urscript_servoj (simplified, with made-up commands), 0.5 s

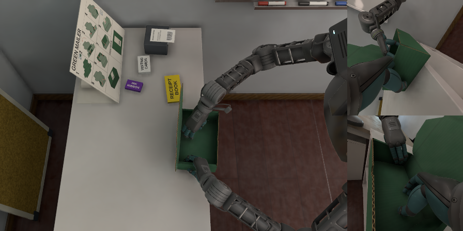R joints 40 24 -45 97 44 -72 1, 569 -42 797, 0 0 -100, 70 71 0, 42, tips 14 18 124, 21 74 125, 4 75 125, -12 75 121. L joints 31 37 -35 97 75 -55 -76, 596 128 802, 54 -14 -83, 6 99 -13, 3, tips 11 -48 121, 19 -65 123, 4 -67 124, -13 -69 122. Torso joints 246. Base. Camera 662 544 2147, 0 -44 -90, -100 0 0
right: servoj([0.6992, 0.4177, -0.7826, 1.6916, 0.7709, -1.2529, 0.0233])
right: rq_move(144)
right: set_thumb([0.014, 0.018, 0.124])
right: set_index([0.021, 0.074, 0.125])
right: set_middle([0.004, 0.075, 0.125])
right: set_ring([-0.012, 0.075, 0.121])
left: servoj([0.5459, 0.6412, -0.6133, 1.6984, 1.3006, -0.9557, -1.3185])
left: rq_move(248)
left: set_thumb([0.011, -0.048, 0.121])
left: set_index([0.019, -0.065, 0.123])
left: set_middle([0.004, -0.067, 0.124])
left: set_ring([-0.013, -0.069, 0.122])
set_torso([0.246])
set_base([0.000, 0.000, 0.0000])

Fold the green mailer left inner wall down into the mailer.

right: servoj([0.7235, 0.4049, -0.7770, 1.6525, 0.7866, -1.2575, 0.0079])
right: rq_move(136)
right: set_thumb([0.022, 0.019, 0.124])
right: set_index([0.021, 0.082, 0.126])
right: set_middle([0.004, 0.077, 0.125])
right: set_ring([-0.012, 0.077, 0.121])
left: servoj([0.5913, 0.6158, -0.6297, 1.6492, 1.2674, -0.9753, -1.2972])
left: rq_move(255)
left: set_thumb([0.021, -0.081, 0.099])
left: set_index([0.020, -0.049, 0.118])
left: set_middle([0.004, -0.059, 0.121])
left: set_ring([-0.012, -0.062, 0.119])
set_torso([0.244])
set_base([0.000, 0.000, -0.0005])
